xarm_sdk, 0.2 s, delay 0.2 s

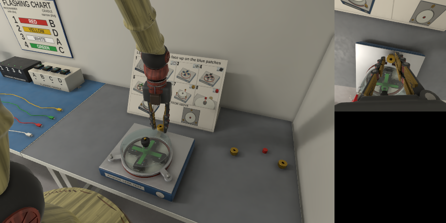R 529 122 872, 0 0 -100, 43 -90 0, 32. Base. Camera 66 -241 1393, 65 45 -61, 56 -83 -3
arm.set_servo_cartesian([528.6, 121.7, 872.5, 180.0, 0.2, 25.4])
arm.set_gripper_position(207)
base.move(0.0, 0.0, 0.0)

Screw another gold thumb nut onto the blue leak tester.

arm.set_servo_cartesian([545.1, 77.5, 909.3, 179.8, 0.0, 49.9])
arm.set_gripper_position(271)
base.move(0.1, 0.0, 0.0)
